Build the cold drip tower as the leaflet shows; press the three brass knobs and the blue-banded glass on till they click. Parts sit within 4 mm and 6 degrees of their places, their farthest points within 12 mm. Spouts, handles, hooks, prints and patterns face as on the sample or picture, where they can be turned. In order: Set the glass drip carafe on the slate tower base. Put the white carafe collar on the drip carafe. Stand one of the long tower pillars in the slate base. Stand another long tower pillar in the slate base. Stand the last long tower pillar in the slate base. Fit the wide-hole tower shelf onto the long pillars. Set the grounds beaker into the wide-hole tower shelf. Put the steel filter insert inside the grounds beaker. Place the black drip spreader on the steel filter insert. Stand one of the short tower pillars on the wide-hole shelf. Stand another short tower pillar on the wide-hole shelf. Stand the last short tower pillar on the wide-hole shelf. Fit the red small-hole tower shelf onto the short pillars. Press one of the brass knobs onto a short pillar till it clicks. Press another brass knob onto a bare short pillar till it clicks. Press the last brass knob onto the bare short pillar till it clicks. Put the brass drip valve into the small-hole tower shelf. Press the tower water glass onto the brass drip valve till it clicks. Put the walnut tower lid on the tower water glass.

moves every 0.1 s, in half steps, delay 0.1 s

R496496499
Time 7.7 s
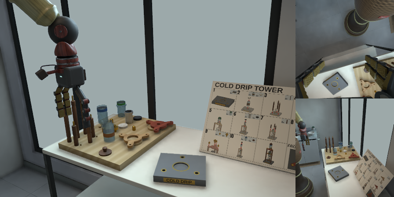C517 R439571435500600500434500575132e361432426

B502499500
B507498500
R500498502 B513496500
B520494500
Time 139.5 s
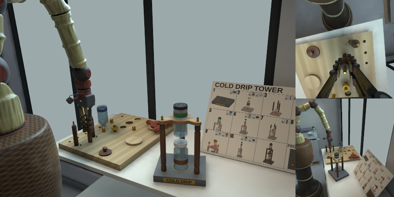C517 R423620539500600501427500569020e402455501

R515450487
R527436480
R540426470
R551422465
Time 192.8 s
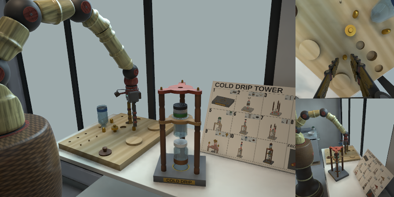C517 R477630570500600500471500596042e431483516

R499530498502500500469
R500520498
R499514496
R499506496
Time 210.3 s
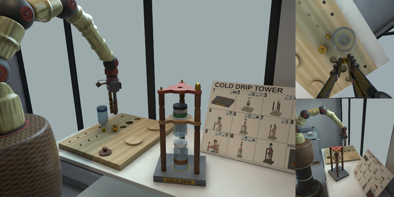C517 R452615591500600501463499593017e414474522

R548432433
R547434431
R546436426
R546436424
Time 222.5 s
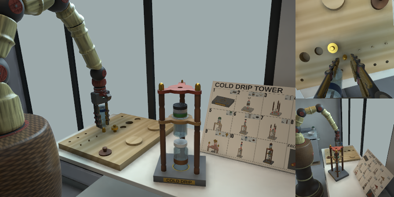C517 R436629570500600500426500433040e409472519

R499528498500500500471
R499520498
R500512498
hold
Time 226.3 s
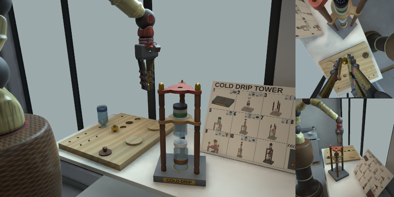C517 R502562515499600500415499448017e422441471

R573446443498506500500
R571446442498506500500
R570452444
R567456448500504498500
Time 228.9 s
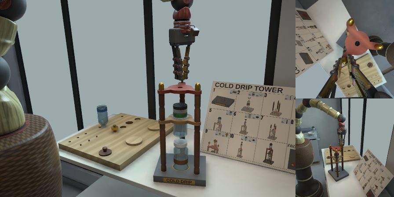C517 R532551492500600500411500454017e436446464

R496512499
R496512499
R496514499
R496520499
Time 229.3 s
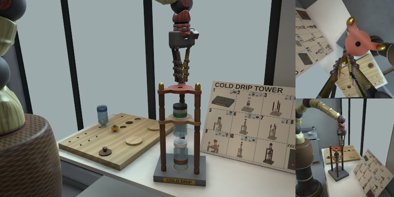C517 R532552492501600500411501454017e437447464

R496526499
R496530499
hold
R494528499
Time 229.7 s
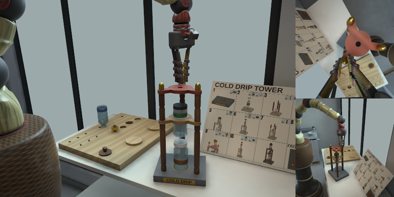C517 R532552492501600500411501455017e438447465

R494516499
R494506499
R494504499
hold
hold
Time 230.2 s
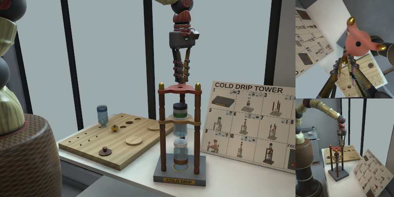C517 R533552493500600500411500454017e437447464

hold
hold
R494502499
hold
R494500499
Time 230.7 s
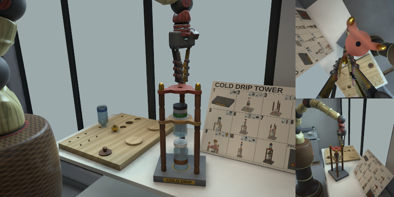C517 R532552492501600500411500454017e437447464

R494498499500500502517
hold
hold
hold
hold
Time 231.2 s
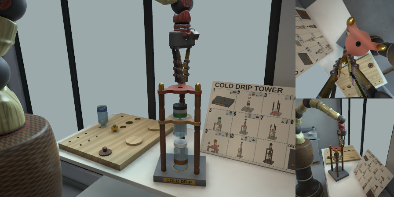C517 R532552492500600500411500454018e437447464

hold
hold
hold
R496496499
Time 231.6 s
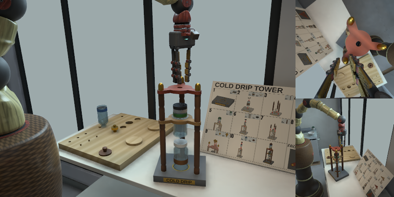C517 R532553492500600500411500454034e437447464

R496492499
R496484501
R496472501
R493464504
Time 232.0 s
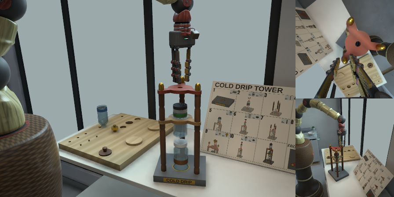C517 R532551492499600500411499454035e436446464

R488460509
R477466519500500500523
R464480531
R451496542
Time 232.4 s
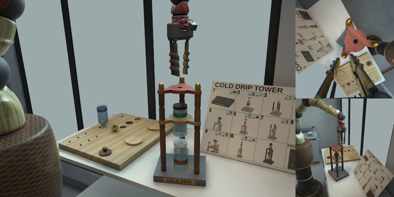C517 R528544496500600500411500455035e432443465

R438512555
R430528562
R427538565
R426544565
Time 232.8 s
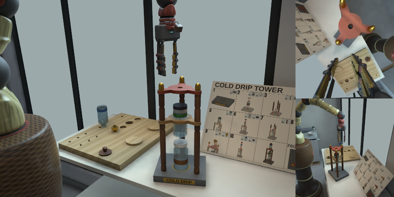C517 R516548508500600500411500455056e425440469

R427548565
R428550563
R430552562
R431554560
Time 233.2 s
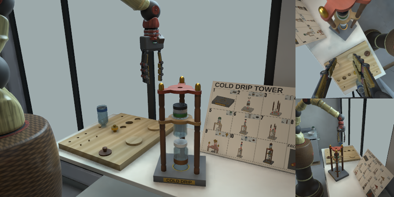C517 R500560522500600499411500455058e420441476

R431556560
R433558558
R436560557
R436562555
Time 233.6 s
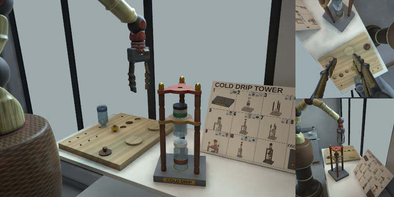C517 R486573536500600499411500455058e418444484

R436564555
R436566553
R438568554
R441568552
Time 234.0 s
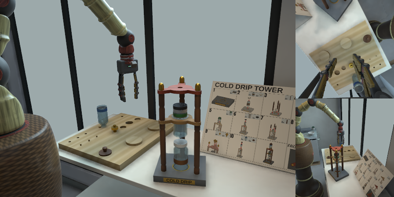C517 R472588549500600499411500454058e417450494

R442572548
R444572547
R446574545
R452572540
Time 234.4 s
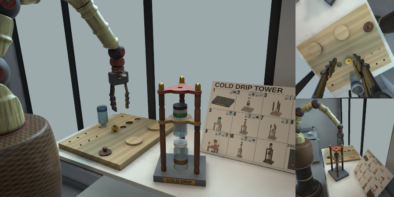C517 R459605561500600499411500455058e416460506

R459568534
R470556524
R480542514
R492526506
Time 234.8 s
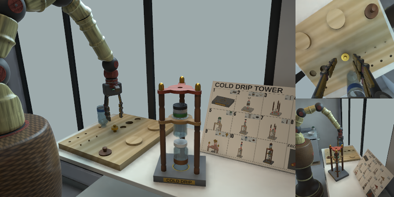C517 R451620569500600499411500454058e415468514

R498512500
R500502498
R500498498502500500500
hold
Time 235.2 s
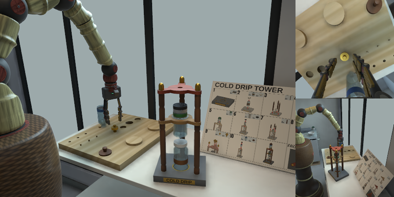C517 R450622569500600500411500454058e415470515

hold
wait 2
R501496494
R504496493
hold
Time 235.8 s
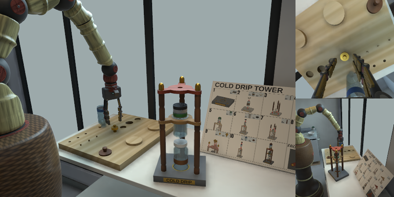C517 R451622569500600500411500454058e416470514

hold
hold
R499502498
R499508498
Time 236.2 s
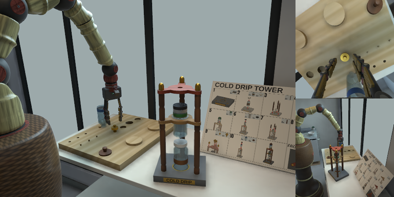C517 R451623568500600500411500454058e416470514

R499520498
R500526498
R501528496
R501524496500500500471
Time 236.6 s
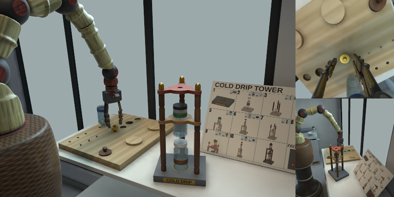C517 R451629569500600500411500454058e417474517

R499518496
R499510498
hold
hold
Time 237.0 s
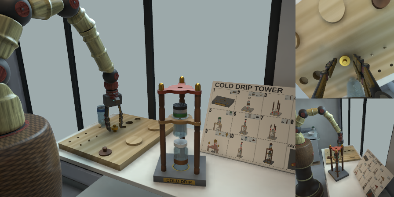C517 R451632568500600500411500454052e418476518

R500496498
R500496498500500500476
hold
hold
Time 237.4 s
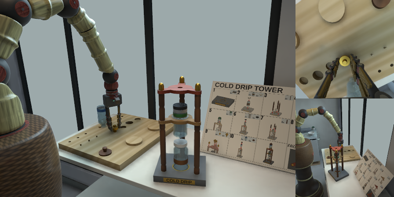C517 R451632568500600500411499454037e418476518

hold
hold
hold
R501494496
R501490496
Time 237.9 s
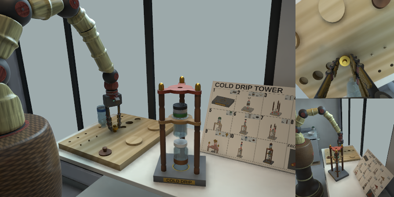C517 R451632569500600500411500454036e418476518

R499480498
R499468498
R501450494
R507434489
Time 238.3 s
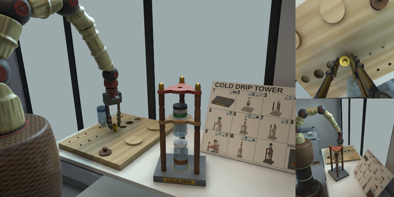C517 R451627568500600500411500454036e417472515

R512420482
R518414473
R526410467
R532410458500502500500
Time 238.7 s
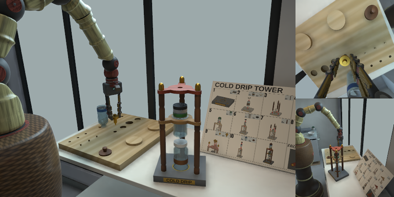C517 R455608563500600501411500454036e414460506

R538412451
R541414448
R544418444498502500500
R546422443
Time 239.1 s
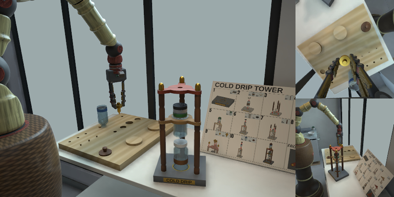C517 R462592554500600501411500455036e413449494

R547426439
R549426437500502500500
R552430436
R552432434498502500500
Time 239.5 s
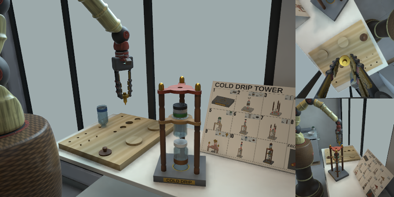C517 R474575539500600501410500457036e412441482

R555434433
R555436431498502500500
R555440431
R557440429498502500500
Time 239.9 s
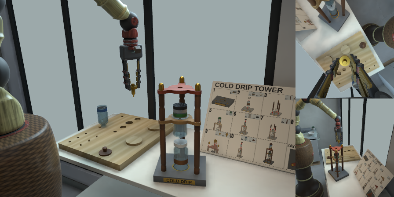C517 R484563527500600501409500458036e412437473

R558444427498502500500
R560444428
R558446427498502500500
R558450427
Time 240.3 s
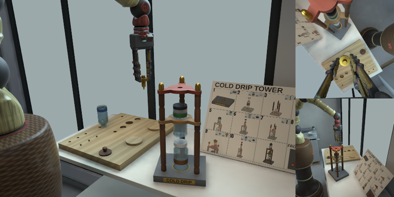C517 R497551511499600501409500459036e414435466

R560452428500502498500
R560454428500502498500
R560456426498502500500
R559464423498502500500
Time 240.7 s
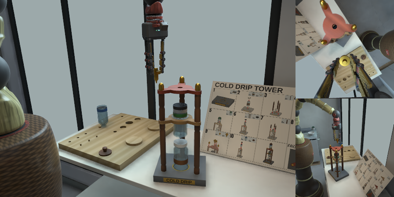C517 R510541495500600501408500460036e419435461

R558470427
R553478432499502498500
R544488442
R533500456498502500500
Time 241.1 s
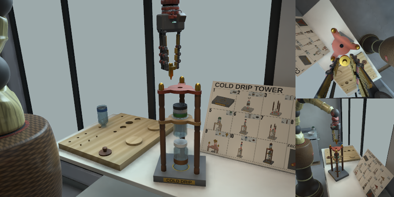C517 R523536479500600500408500462036e425437456

R521506472
R510508484
R501506494
R496504499
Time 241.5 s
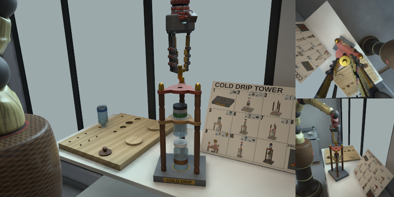C517 R528538474499600500407499462036e428439455

hold
hold
hold
hold
hold
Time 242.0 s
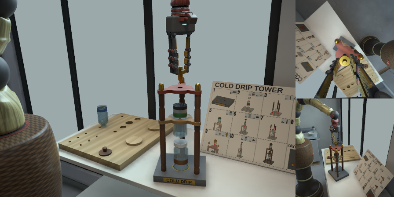C517 R528539474499600500407499462036e429439455

R493496503
hold
hold
R496494501
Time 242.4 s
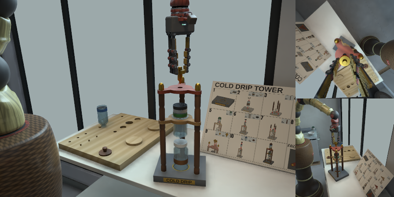C517 R527539474499600500407499462036e428439456

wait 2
R496500499
R496506499
R496510499
R498512500
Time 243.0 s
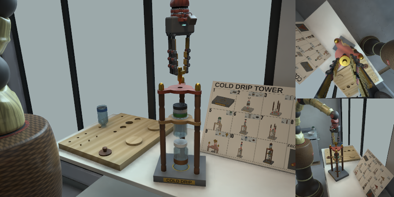C517 R527540474499600500407499462036e429439456

R498512500
R496510499
R496512501
R496516501
